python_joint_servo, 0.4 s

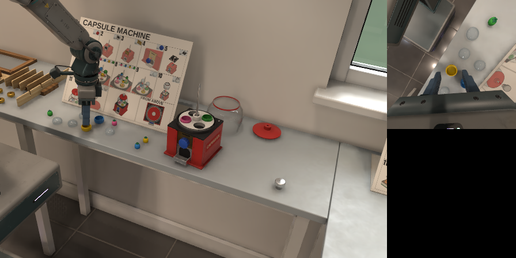R joints -85 22 -6 119 8 43 35, 116 411 52, -7 -5 -100, -62 78 0, 48. Torso joints 395. Base. Camera 780 -419 718, -29 78 -56, 92 39 7
arm.servo_j([-1.489, 0.392, -0.102, 2.070, 0.147, 0.754, 0.608])
arm.gripper.move(0.048)
torso.move(0.395)
base.move(0.000, 0.000, 0.000)

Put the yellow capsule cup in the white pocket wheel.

arm.servo_j([-1.483, 0.443, -0.094, 2.091, 0.152, 0.675, 0.600])
